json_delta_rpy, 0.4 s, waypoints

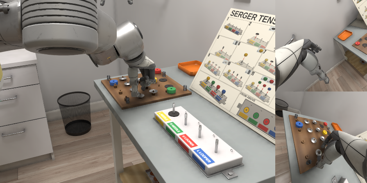R 570 -104 850, 0 0 -100, 63 78 0, 20, tips 16 26 123, 17 76 123, 7 47 80, -11 44 71. L 583 339 1087, 0 0 -100, -100 0 0, 104, tips 9 10 133, 25 -112 135, 6 -113 135, -11 -113 131. Base. Camera 381 -900 1222, 20 89 -41, 97 -24 -4

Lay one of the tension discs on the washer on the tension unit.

{"right": {"position": {"x": 0.2, "y": -0.5, "z": -11.3}, "thumb": {"thumb_x": 0.0, "thumb_y": 0.7, "thumb_z": 0.0}, "index": {"index_x": -0.4, "index_y": 0.0, "index_z": 0.0}, "middle": {"middle_x": 0.0, "middle_y": 0.0, "middle_z": 0.1}, "ring": {"ring_x": 0.0, "ring_y": -0.2, "ring_z": -0.3}}, "left": {"position": {"x": 0.2, "y": -0.1, "z": -0.1}}, "base": {"forward": 0.1, "left": -0.1, "turn_left": 0.0}}
